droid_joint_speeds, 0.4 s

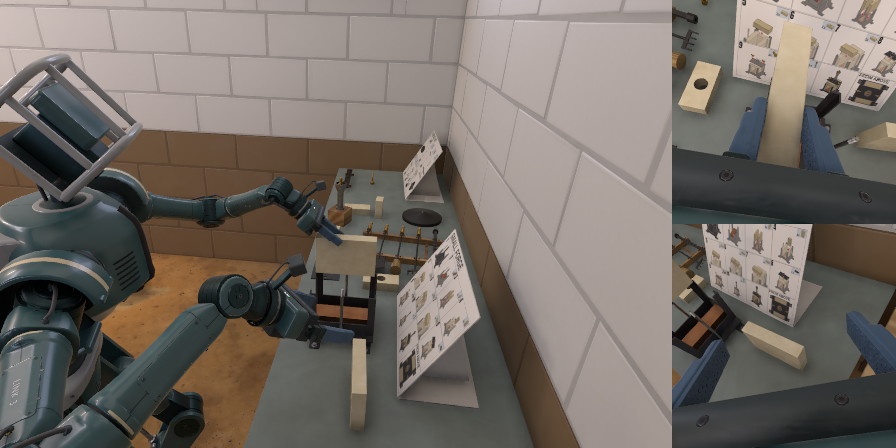R joints 68 82 -53 128 -110 53 31, 489 -274 348, 79 30 -54, 36 -93 0, 110. L joints 57 36 -44 100 -136 71 26, 625 157 268, 74 -27 -62, -34 -94 0, 32. Torso joints 359. Base. Camera 347 -861 826, 23 87 -44, 97 -24 2

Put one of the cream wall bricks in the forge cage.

[0.00, 0.00, 0.00, 0.00, 0.00, 0.00, 0.00, 0.00, -0.03, -0.02, -0.02, -0.03, -0.02, -0.06, -0.03, 1.00, 0.000, 0.000, 0.000, 0.000]
